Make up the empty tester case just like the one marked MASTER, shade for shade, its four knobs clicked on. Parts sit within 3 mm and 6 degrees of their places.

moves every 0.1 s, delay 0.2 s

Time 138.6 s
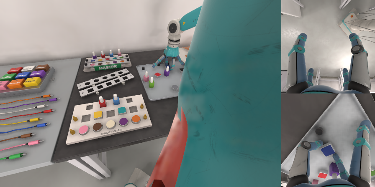C544 R547591398500600500521500402041t500473623i592500612m500527623r404500608e582498348 L383463171501600500552500586126t500573623i573500623m500427623r427500623e418438115 E440545

hold
Rt500506500m500495500
hold
Rt500506500m500495500
Rt500506500m500495500
Rt500506500m500494500
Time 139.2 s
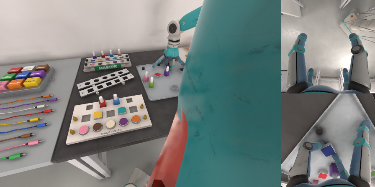C544 R547591398500600500521500402032t500478624i592500612m500523623r404500608e582499348 L383463171501600500552500586126t500573623i573500623m500427623r427500623e418438115 E440545

Rt500505498m500493497
Rt500511494i502500498m500482491r504500503
Rt500518489i499500501m500473483r505500504
R501497499t500519488i497500503m500472483r505500504
R501494499t500520488i496500503m500472483r505500504
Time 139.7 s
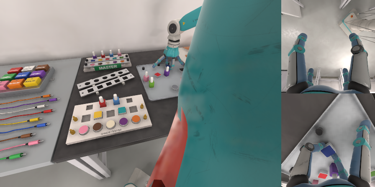C544 R547591398500600500521500402025t500482623i592500613m500520623r406500610e582498348 L383463171501600500552500586126t500573623i573500623m500427623r427500623e418438115 E440545

R500489500i496500503r505500504
R499484499t500519489i496500503r506500504
R497478496r506500504
R492471492500499500500r506500504
R484471484500498500500r506500503
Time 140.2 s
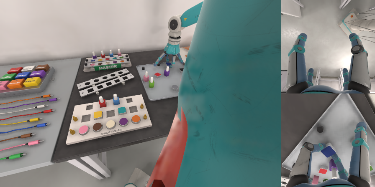C544 R546586398500600500521500402024t500482622i586500617m500520622r413500616e583495349 L383463171501600500552500586126t500573623i573500623m500427623r427500623e418438115 E440545

R474475474500497500500r506500503
R468481467499497500500r506500503
R465487464499497500500
R463491464500497500500r504500502
R463494464500496500500
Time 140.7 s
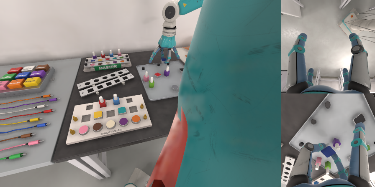C544 R533574386500600500525500403024t500482622i585500618m500520622r422500620e586485350 L383463171501600500552500586126t500573623i573500623m500427623r427500623e418438115 E440545

R463496464500496500500
R464496464500497500500
R464497464499497500500
R463498464499496500500
R463498465500496500500
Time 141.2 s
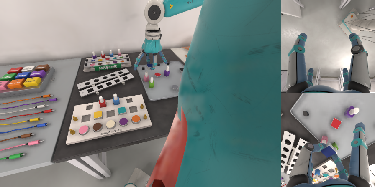C544 R512571366500600500531500405024t500482622i585500618m500520622r425500622e580490352 L383463171501600500552500586126t500573623i573500623m500427623r427500623e418438115 E440545

R463498465500497500500
R463499464500497500500
R463500464500496500500
R463500465500496500500
R463501464500497501500
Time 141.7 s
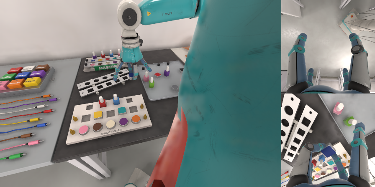C544 R491571347500600500538500407024t500482622i585500618m500520622r425500622e564504353 L383463171501600500552500586126t500573623i573500623m500427623r427500623e418438115 E440545

R463501464500497501500
R463502464500496500500
R463503465500496500500
R463504465500497500500
R463506464500497500500
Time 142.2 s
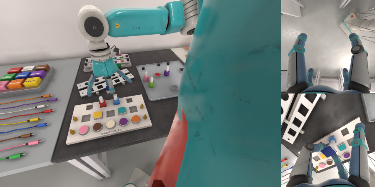C544 R470572328500600500544500410024t500482622i585500618m500520622r425500622e542515348 L383463171501600500552500586126t500573623i573500623m500427623r427500623e418438115 E440545

R464509464500496500500
R470515471
R480520480499498501500
R490519490
R496514496
